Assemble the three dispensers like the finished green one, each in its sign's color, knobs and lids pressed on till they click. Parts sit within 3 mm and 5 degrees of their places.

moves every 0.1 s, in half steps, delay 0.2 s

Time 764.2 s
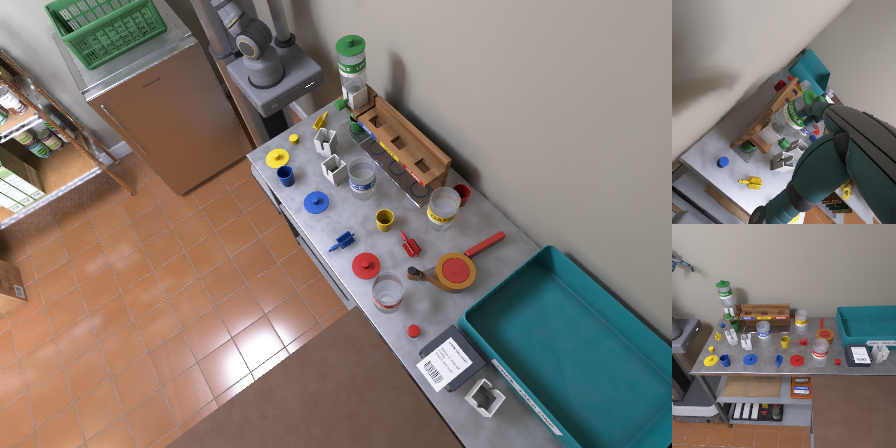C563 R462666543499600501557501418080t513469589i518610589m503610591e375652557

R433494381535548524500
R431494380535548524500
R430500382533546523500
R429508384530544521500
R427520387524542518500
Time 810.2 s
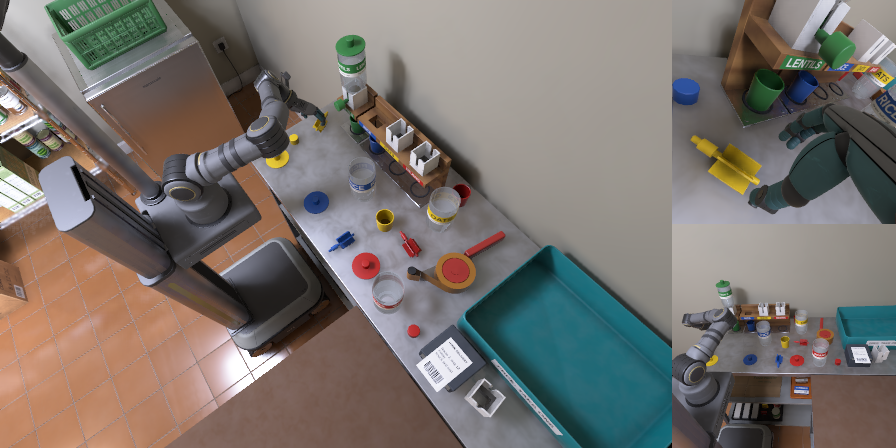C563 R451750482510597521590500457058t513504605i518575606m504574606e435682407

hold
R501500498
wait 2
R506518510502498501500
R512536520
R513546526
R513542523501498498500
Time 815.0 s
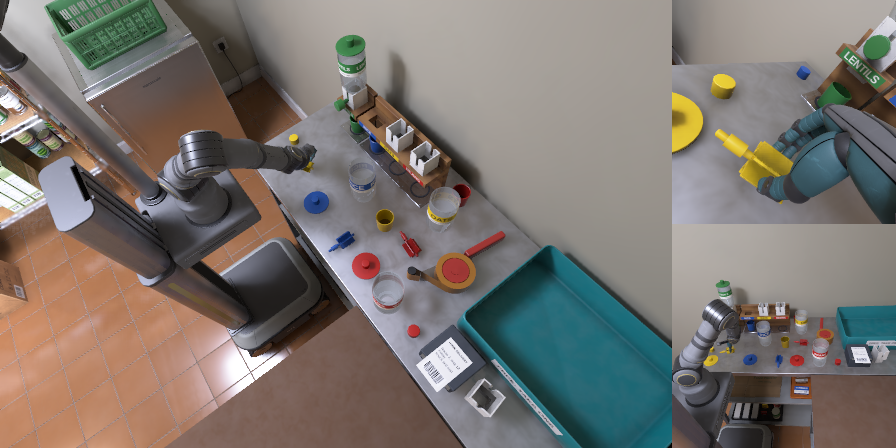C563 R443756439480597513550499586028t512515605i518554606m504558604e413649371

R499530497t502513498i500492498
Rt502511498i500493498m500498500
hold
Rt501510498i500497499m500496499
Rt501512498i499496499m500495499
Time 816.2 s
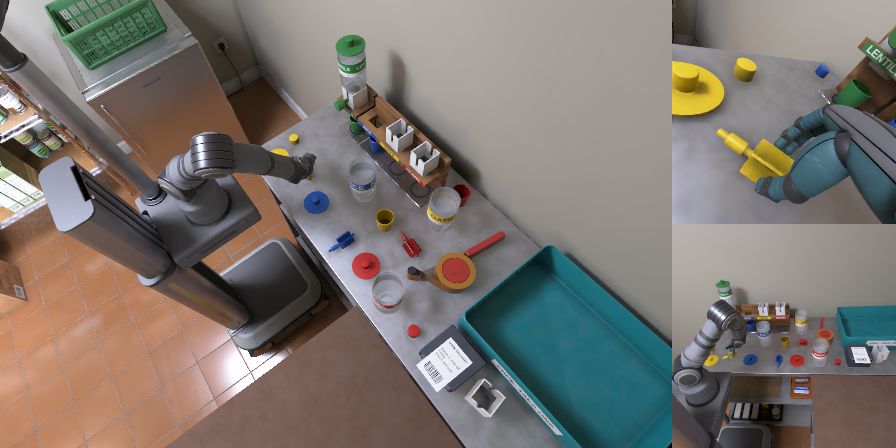C563 R443762435478597510541500591042t513512605i517564606m504568605e417652372

Rt500499500
R502496501
R505476498
R510452494e462456532
R501430485e438440539
R486420476
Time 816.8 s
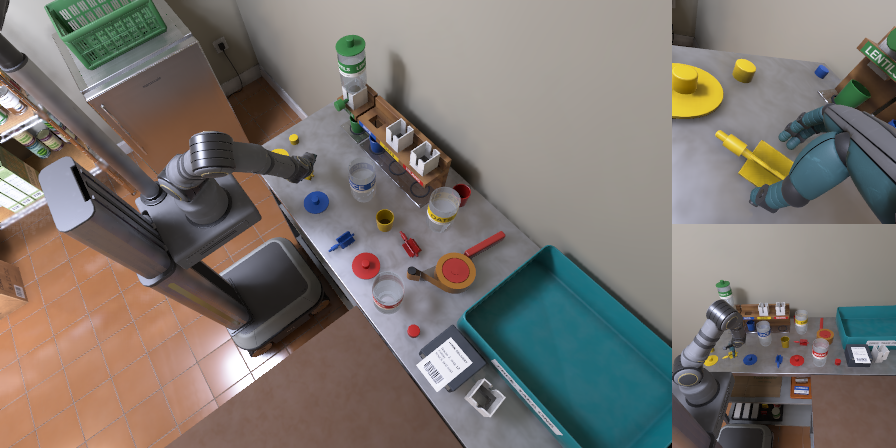C563 R443761435478597510541500591056t513505605i518573605m504573605e416651372

R461420463
R446428457
R454454468
R476480485
hold
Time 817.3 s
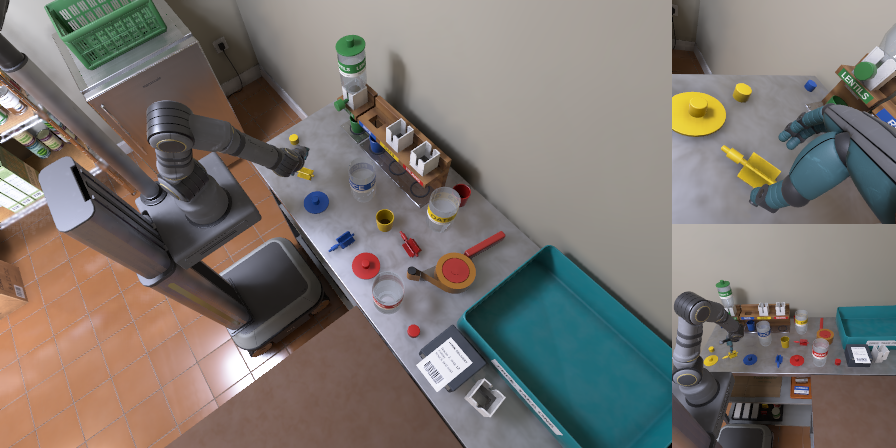C563 R438744429478597510542500591056t513505605i518573605m504574605e396637382

hold
hold
hold
hold
R502498501
hold
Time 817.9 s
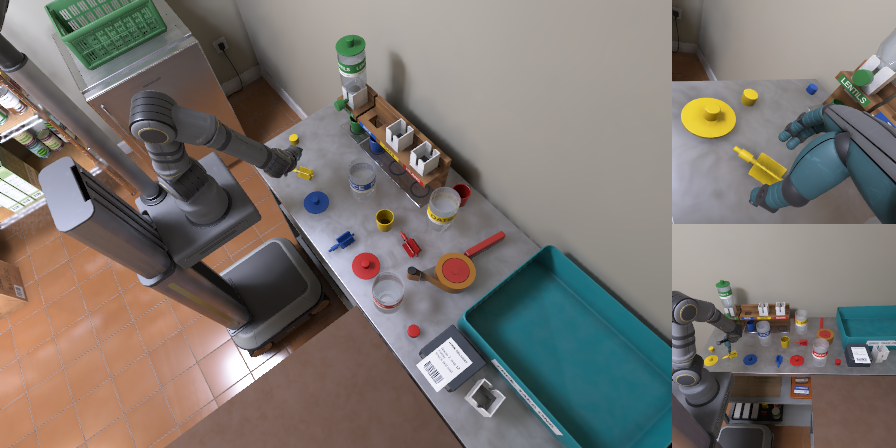C563 R435741427478597510541500591056t513505605i518573605m504574605e391635384

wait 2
R503500499
B500493500
B501482500
B502469500
B502457500
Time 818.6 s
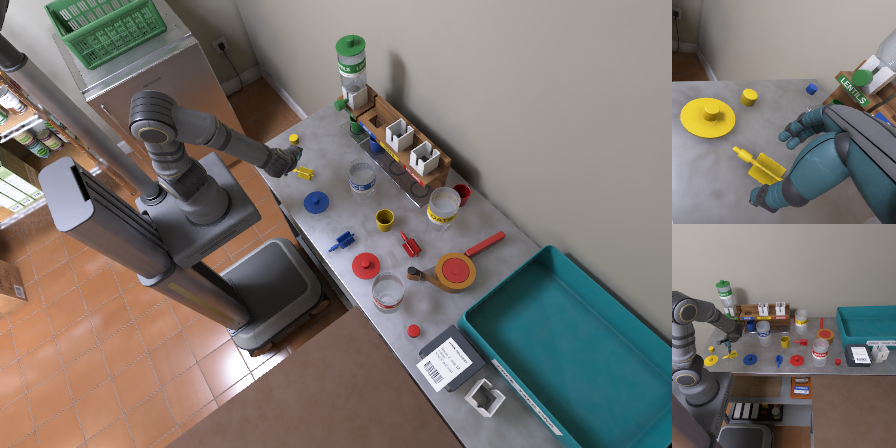C563 R435741427478597510541500591056t513505605i518573605m504574605e391635384

B502447500
B502441500
B503437500
B503436500
B503437500
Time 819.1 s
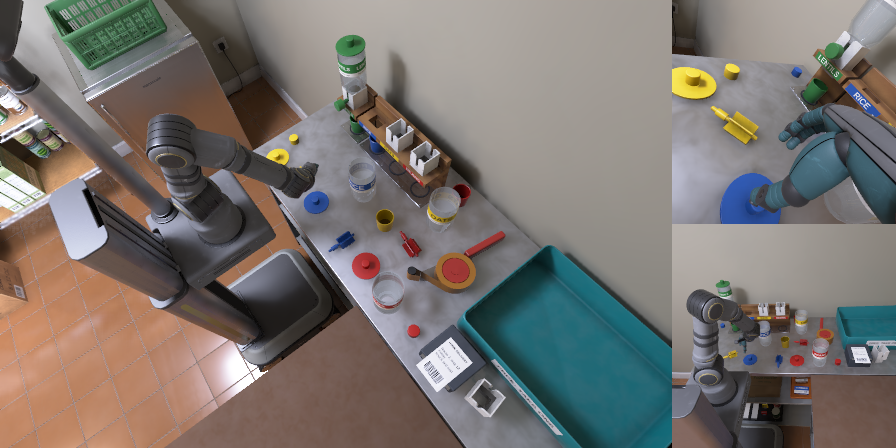C563 R450741408478597510542500591056t513505605i518573605m504574605e406635365

B502441500
B502449500
B502458500
B501470500
B501482500
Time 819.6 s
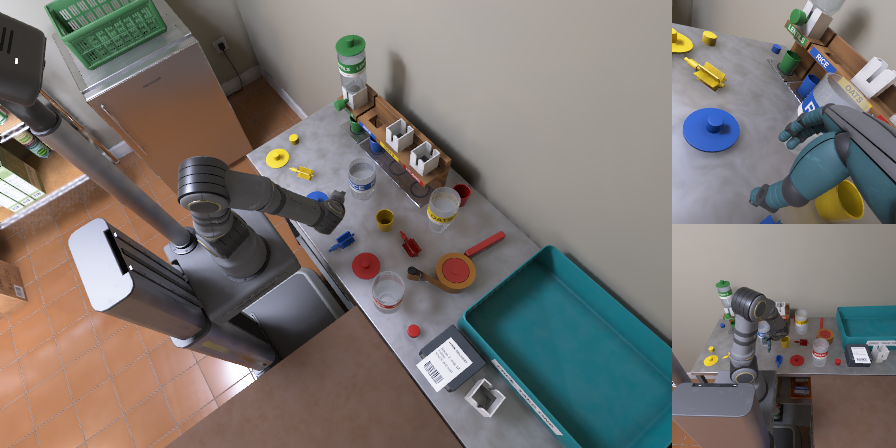C563 R471741382478597510542500591056t513505605i518573605m504574605e426635340

hold
hold
hold
hold
hold
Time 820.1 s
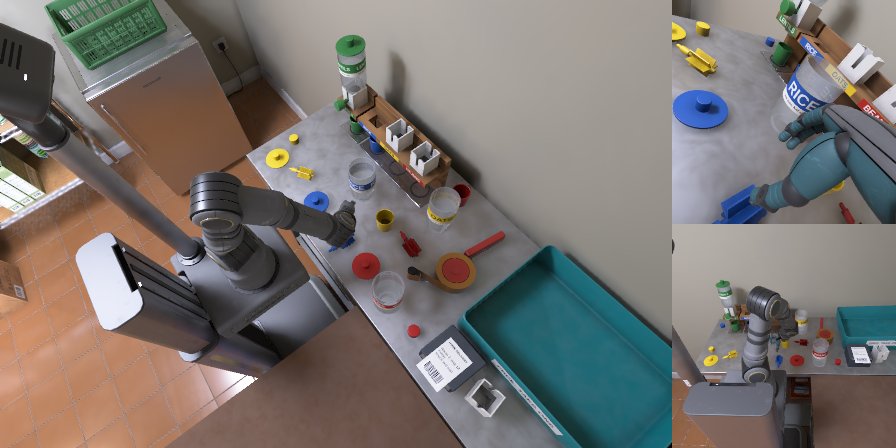C563 R476741376478597510541500591056t513505605i518573605m504574605e432635333

R515484460506514501500t500496500i500505500m500504500
R530468421512530502500t500490500i500510500m500510500
R539458391517540502500t500486499i500511500m500514500
R538456389517542502500i500508500
R538456389517542502500i500505500
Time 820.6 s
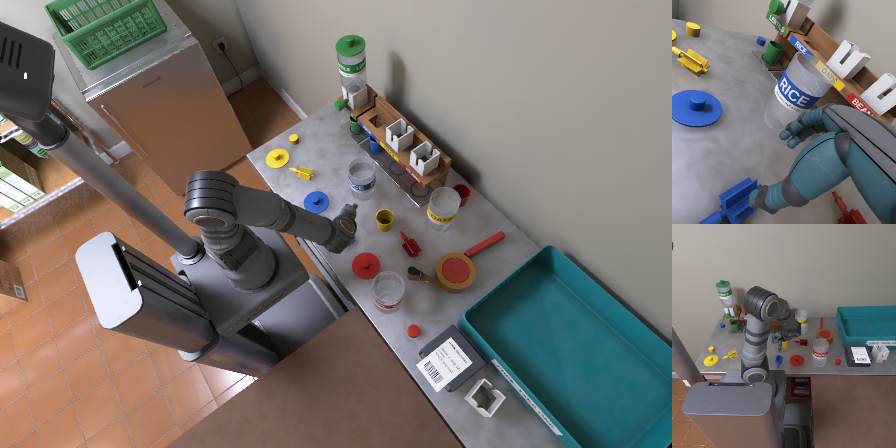C563 R478738370478596515549497587064t513501605i518578605m504577605e429634333

R538458389517542502500i500503499
R540458390517540502500
R540458390519540503500
R539458391519540503500
R537458390517542502500
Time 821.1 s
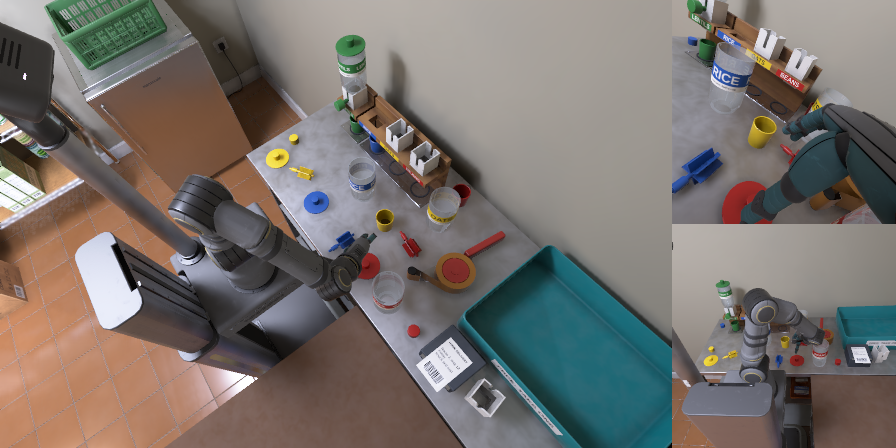C563 R487728344485592535575487565080t513491604i518586605m504588605e426634330

R539460391516542504500
R542464391517542502500
R546472391519544503500e507518449
R549482390519546503500
R554494393519546503500
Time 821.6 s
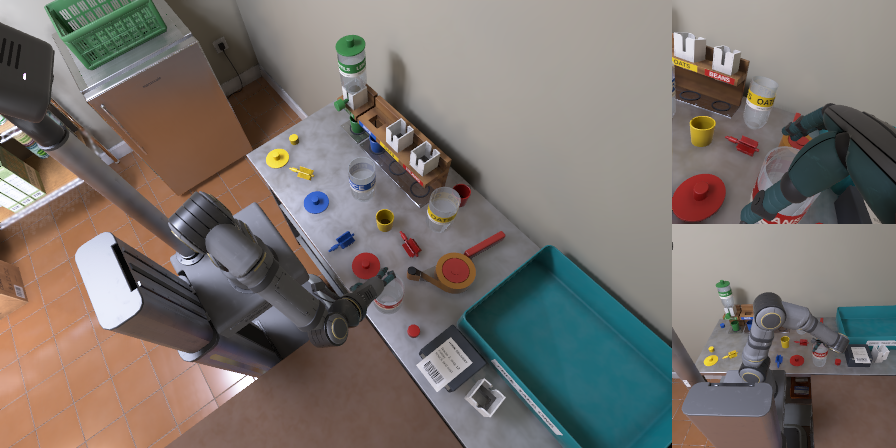C563 R497718319497586551592482535080t513491604i518585606m504588605e427636322

R560508396517544502500
R564522400517544502500
R568534405517544502500
R570542411517544502500
R571546413517544502500
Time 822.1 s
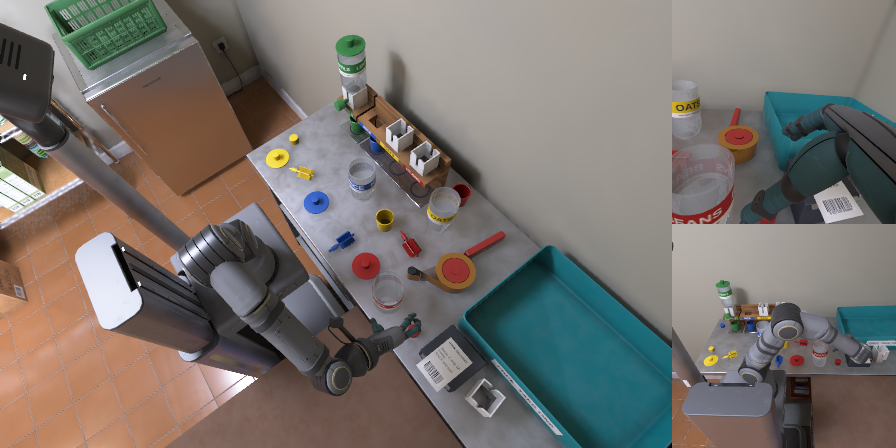C563 R510717295515577562598482498080t513491604i518585606m504588605e432643308

R571548413517542502500
R570550415515542501500
R571550416515542501500
R571550416515544501500
R573548417517544502500
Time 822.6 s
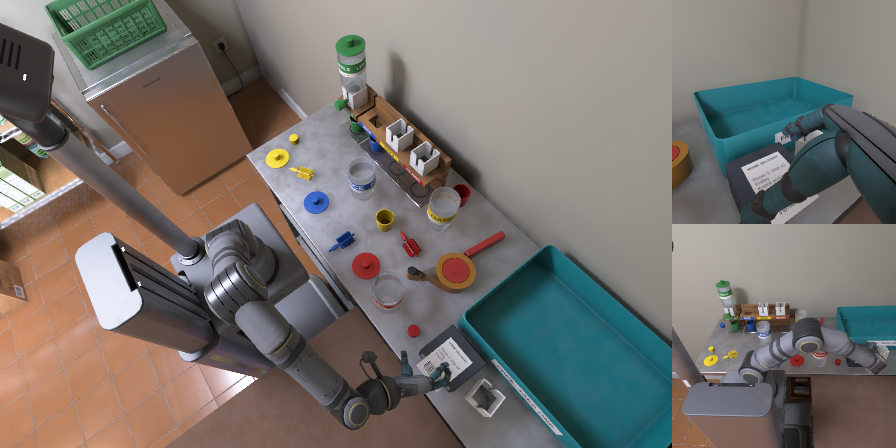C563 R526727274535569564592488464080t513491604i518585606m504588605e440656296

R573548417517544502500
R572548419517542502500
R568546423515540501500
R547532448509528500500
hold
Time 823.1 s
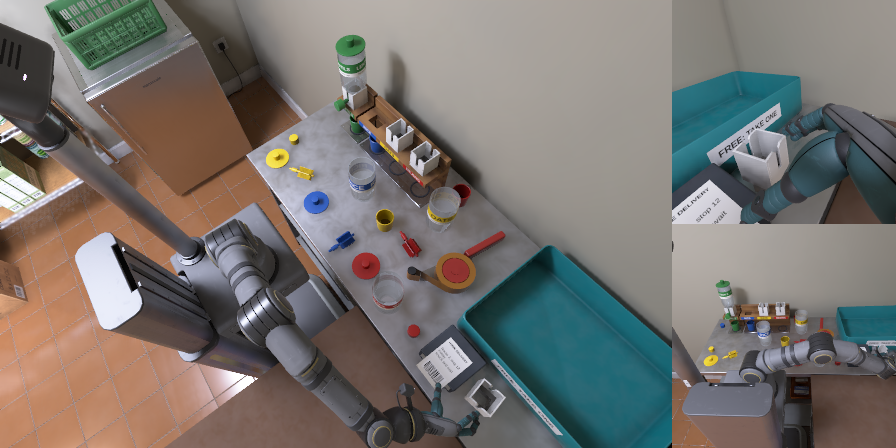C563 R543738253554561558575497434080t513491604i518585606m504588605e449673290

R508502498
hold
hold
hold
hold
